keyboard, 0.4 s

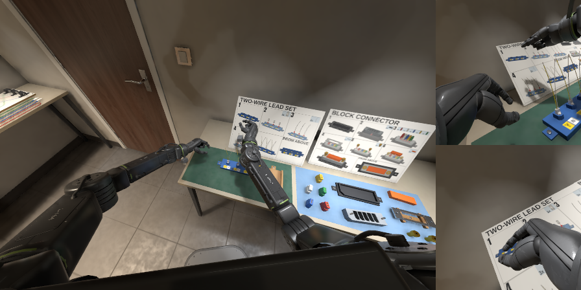R 120 475 527, -46 20 86, 82 -29 50, 1, tips 13 29 105, 13 49 106, 5 37 62, -9 34 55, -18 33 50. L -56 599 460, 68 73 10, -40 48 -78, 8, tips 13 -24 105, 13 -54 105, 5 -37 62, -8 -34 55, -18 -33 50. Base. Camera 696, 0 77 63, 100 0 0

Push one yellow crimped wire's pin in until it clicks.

R> f13 w3 j1
